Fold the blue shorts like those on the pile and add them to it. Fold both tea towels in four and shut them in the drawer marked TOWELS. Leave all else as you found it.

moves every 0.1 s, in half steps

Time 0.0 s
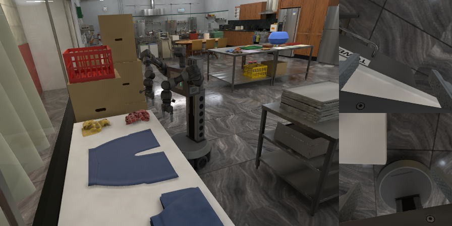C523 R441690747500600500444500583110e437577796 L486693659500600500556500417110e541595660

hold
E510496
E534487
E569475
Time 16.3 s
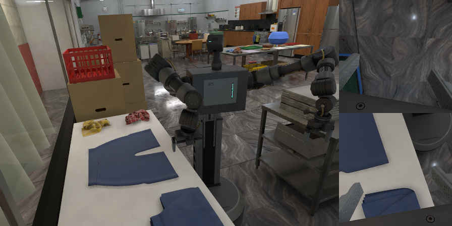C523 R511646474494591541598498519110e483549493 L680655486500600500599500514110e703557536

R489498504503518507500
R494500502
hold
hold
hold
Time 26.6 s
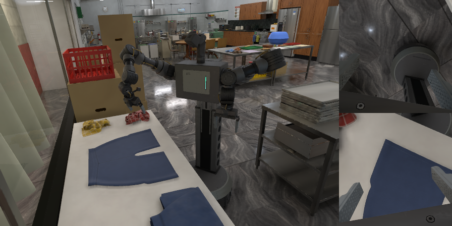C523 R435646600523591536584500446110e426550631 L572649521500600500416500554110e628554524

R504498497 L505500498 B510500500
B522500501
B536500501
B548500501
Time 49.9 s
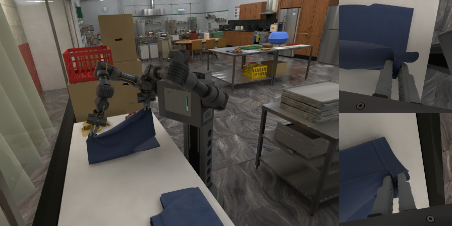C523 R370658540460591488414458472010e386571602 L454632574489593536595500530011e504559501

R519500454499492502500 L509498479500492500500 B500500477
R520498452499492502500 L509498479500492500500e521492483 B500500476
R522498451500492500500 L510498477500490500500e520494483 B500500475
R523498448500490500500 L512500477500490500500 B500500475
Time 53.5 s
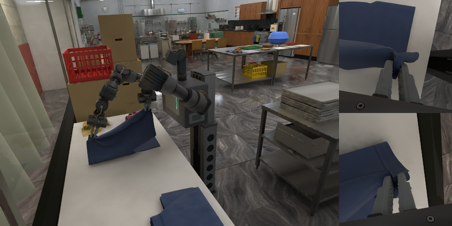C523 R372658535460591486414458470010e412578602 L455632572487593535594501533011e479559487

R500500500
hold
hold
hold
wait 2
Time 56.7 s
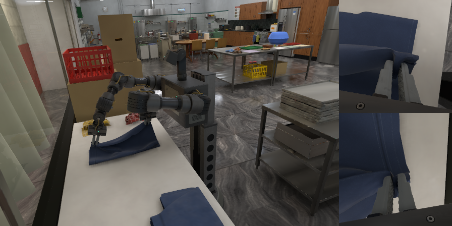C523 R366681552467594503410470467009e407590603 L450667591482585550594500534011e455591497

R489528530508502492500 L482544553509500504500
R489528528508502492500 L482544553507500504500
R492528527510502492500 L482542551507500504500
R492526525510502492500 L483542549507500504500
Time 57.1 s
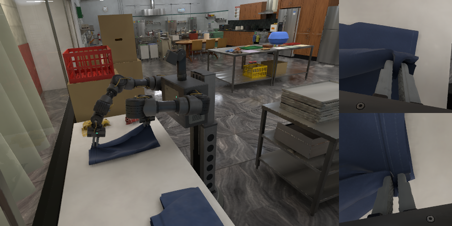C523 R364686557473596509408477467009e406595603 L446676602481582554594500534011e450602504

R493526523509502490500 L483542549510500502500
R491522521509500490500 L483540547508500502500
R491520521509500490500 L484540543507500504500
R494520519510500490500 L484538542507500504500
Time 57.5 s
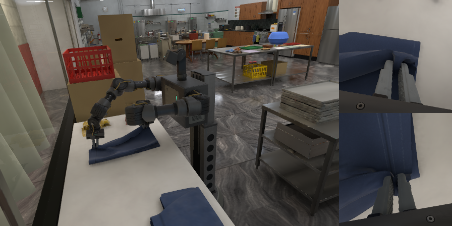C523 R362691562480597515407486466009e407600601 L442684611479579558594500533011e447613510

R494518517510502490500e509542478 L487538540507500504500
R496518516510502490500 L485536538506500501500
R495516513509502490500 L488536536506500501500
R495514513509500490500 L487530530506500501500
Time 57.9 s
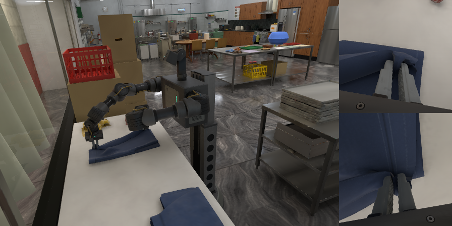C523 R361694565487597521406495467009e409608596 L439691618478576561594500533011e446624514

R498508510506500491500 L490526524505500503500
R499504506505500495500e524536475 L494516517
R501504504505500497500e520536474 L497512514
Re516528483 L498506508502500500500
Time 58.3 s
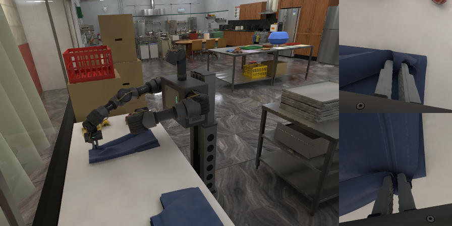C523 R361696566491597524406500466009e414615590 L438695621478575563594500533011e447629516

hold
L500500500
hold
hold
R501488494493500503500e476468525 L507476485496500499500
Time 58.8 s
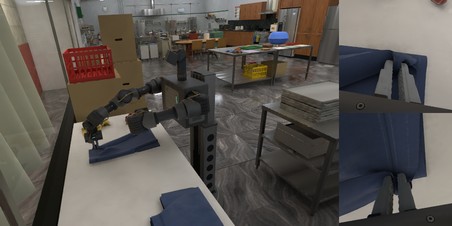C523 R361696566491596525406500466009e415616589 L438695621478574563594500533011e447630516

R505474487488500508500 L513454470491500496500
R505456477481498512500 L516436457489500495500
R511454472480498514500 L521434454487500495500e497398487
R511454470478498514500 L522430450487500495500e504394482
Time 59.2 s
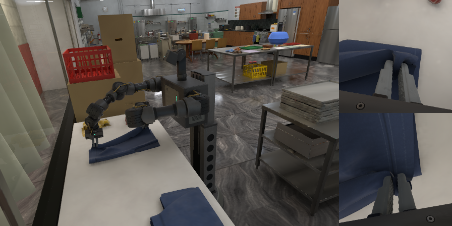C523 R362689562484598515407490466009e406605600 L441685614479579558594500534011e446616514

R512456466478498514500 L521430445485500494500e508400481
R512456466478498514500e482450543 L521432443485500494500e516410477
R512458466481498512500e490452533 L521434443485500494500e521410478
R516460467481496510500e494460527 L524436442487500495500e527412471
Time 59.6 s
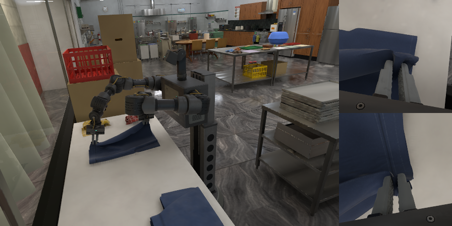C523 R365681556475597501409477467009e402595609 L445671603482584550594500534011e449597509

R517458463482496506500 L524436440487500495500
R515458460482496506500 L523436436487500495500
R514460458482496506500 L523436434487500495500
R516462457482494506500 L523438434487500495500
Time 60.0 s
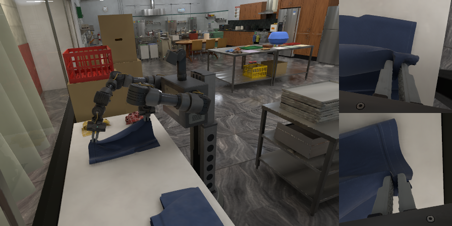C523 R368673548470595489411468468009e402590613 L450659591484589543594501534011e456582502

R517462455482494506500 L523440434487500495500
R517464453482494506500 L523444434485500493500
R515468452482496506500 L526450432485500493500
R518474449483496504500 L527454428485500494500
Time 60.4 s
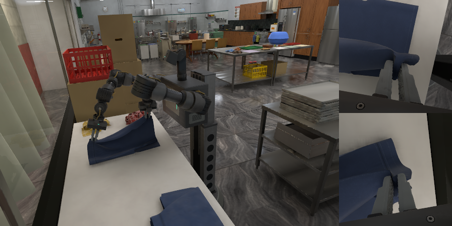C523 R371666539467592477413461469010e402588614 L454648578487593534594500534011e465570494

R521476445485494505500 L529456420485500494500e564452453
R522476439487494503500 L529458416485502494500e568456452
R523478437487494503500 L532460415485502493500
R522482441487496503500 L530466423483500492500
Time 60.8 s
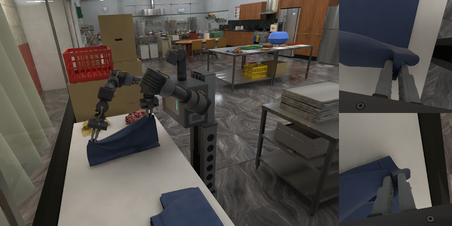C523 R375661528466588467415456469010e404587610 L460640562491596525594500533011e478562484

R516488457487496503500 L523476437483500494500
R507496479487494501500 L511494468487500495500
R497508505490494500500 L501512494
R490520524490496498500 L494530515
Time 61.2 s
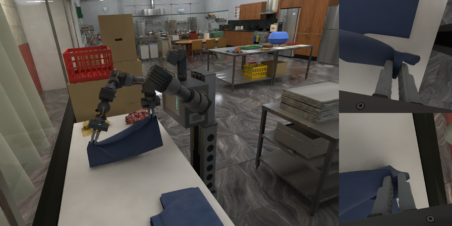C523 R377661522466585459417453470010e403589611 L463638554494598517594500534011e483559482

R488528534493496496500 L490540524
R486530536493496494500 L489544530502500500500
R488528536494496492500 L488544536503500503500
R488526536494496492500 L486542544505500503500
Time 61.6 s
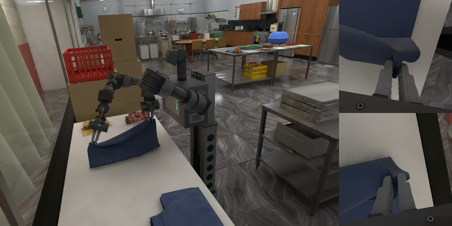C523 R374666529471584454416454470010e397593620 L461646559494598517594500534011e474563487

R488526536494496492500 L484542550505500503500e452526538
R488526534494496492500 L482542553508500502500e454528541
R488528534494496490500 L480542553508500502500e456530541
R488528534494496490500 L482542551508500502500e456538539
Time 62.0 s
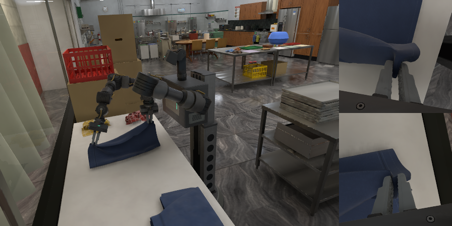C523 R372671536476583450415458470010e393598630 L457654569493597522594500534011e465569495

R489530532494496488500 L483544547505500503500
R489528532494496488500 L485546548505500503500
R489530532494496488500 L483548549505500503500
R488530532494496488500 L483548549508500502500
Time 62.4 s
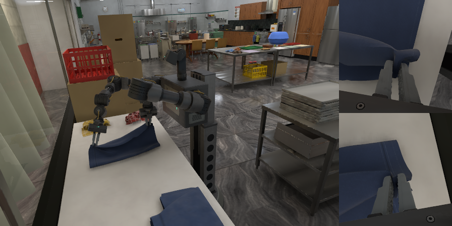C523 R370677542484583446412463469010e390604638 L454663579491596525594500534011e457577503

R488532532494496488500 L483548549508500502500
R489530528494496488500 L483548547507500504500
R490528526494496488500 L485546548505500503500
R490526526494498488500 L486544544505500503500
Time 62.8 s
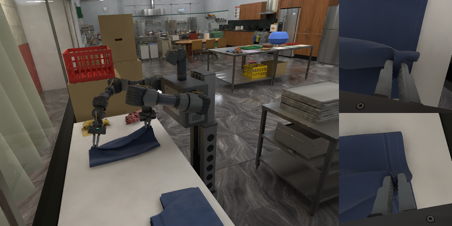C523 R368683548492582443411469468010e389609645 L450673588490595529594500533011e451587510

R492524527494498490500 L486544542
R492524527496498491500 L485542540504500501500
R490522524496498491500 L487542540504500501500
R490522524496500491500 L487540540
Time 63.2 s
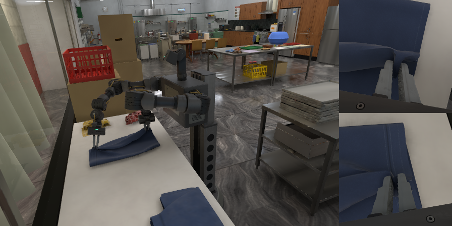C523 R366688553499580440409474467010e389614650 L447681596489594532594500534011e447596517

R493522523496500491500 L488540536503500503500
R493520523498498491500 L488538536503500503500
R493520523498498491500 L488538534504500501500
R494516517498498491500 L491534531504500501500
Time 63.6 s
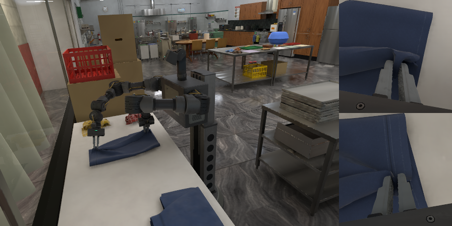C523 R364692557504579439408479467010e389617654 L445689603488593533594500534011e445604523

R494516515497500493500 L492528527e496520519
R495510511497500495500 L494520519e497514520
R498508510499500496500e499500504 L495514513502500500500e497510514
R499504506 L498508510e499510506
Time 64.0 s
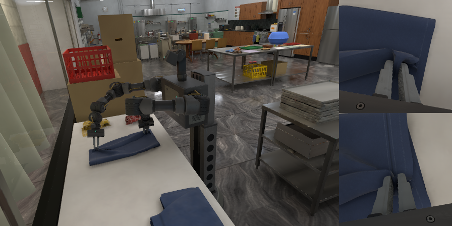C523 R363695560507578437407482467010e389620655 L444694608488593535594500534011e444608527

L499504504
hold
hold
hold
R500498500500500500515 L500498500500500500514
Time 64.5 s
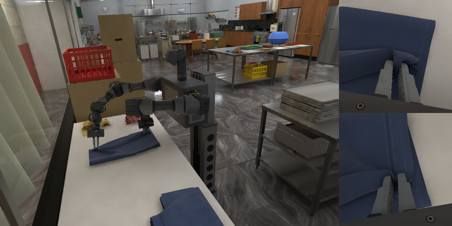C523 R363695560508578438407483467010e389619655 L443694608488593535594500534011e444609527

hold
hold
hold
R500500500500500500520 L502500500500500500520
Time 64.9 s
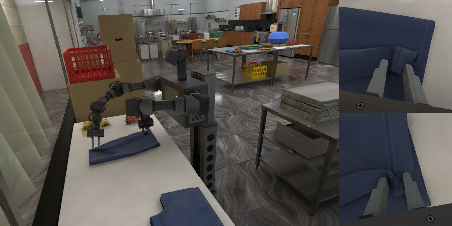C523 R363695560508578438407483467025e389619655 L443694608488593535594500533025e444608527

R496498501 L503498505
R491496504500500500512 L506496510500500500511
R488490508 L505490513
R486480515502500500500 L505480515
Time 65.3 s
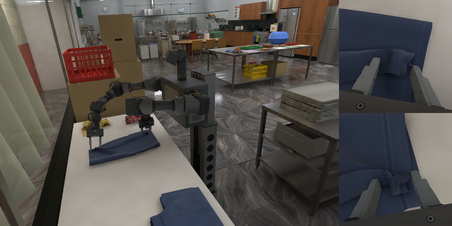C523 R362694561508578438407483467050e389618655 L444693610488593535594500533049e444608528

R482456535507502504500 L500456516502500502500
R477436554515502506500 L498434516503500503500
R479428563521504507500 L500426510
R487436558523504505500 L500428498
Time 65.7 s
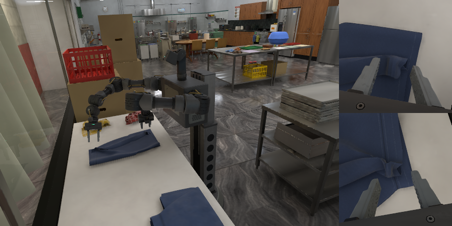C523 R358684570505583444407482467050e389609659 L444683613486592537594501534049e444600529

R496446554524504503500 L500434475495500497500
R505452550522502503500 L501438451489500495500
R511456550520502501500 L503442425487500495500
R517458549520502501500 L505446405487500495500
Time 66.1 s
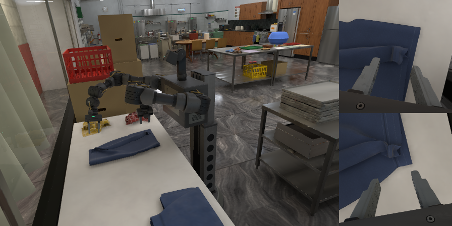C523 R358674580501590456407485467050e390598662 L444670605488594532594500534049e447589524

R522464548520502501500 L507452389485500494500
R522470546520502501500e511454507 L506460382485500494500
R522478548521502499500 L506474384485500494500
R520482548521502499500 L507486391487500495500
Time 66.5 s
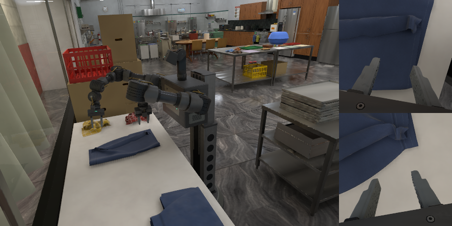C523 R362668589501595469406490466050e392589664 L445662583491597523594501534049e454580508

R520488546518502500500 L507494397487500495500e536480432
R520492546516500500500 L509498399487500495500e537482437
R520494546516500500500 L509502399487500495500e537486439
R520494546516500500500 L511502400487500495500
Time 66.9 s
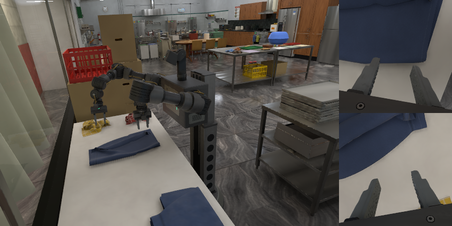C523 R366666598501598480406494466050e394585666 L447662563494599514594500534049e461577495

R521492544516500502500 L509504399489500495500
R521494544516500500500 L511504398489500495500
R521496544516502500500 L511506398489500495500e545492445
R521496542516502500500 L511506400487500495500e549474456
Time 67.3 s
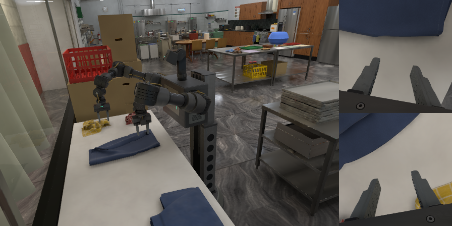C523 R370665607500600490406497466050e395582668 L449663543497600507594500534049e469576482

R520498537514500501500e509480506 L510506410489500495500e545476463
R518498531510500500500e510478502 L509506424490500498500e538488468
R513498524508500500500e508478500 L507506444494500499500
R509500516506500499500e507484497 L505506460496500499500
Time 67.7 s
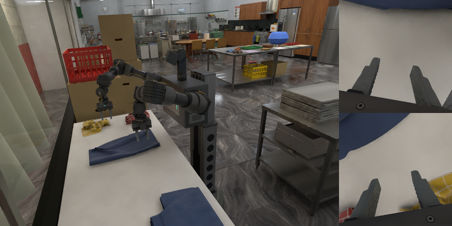C523 R373664613500600498406499466050e397578669 L451664528500600501594500534049e477574476

R505500507 L501502478
L502500492498500500500
L500498500
hold
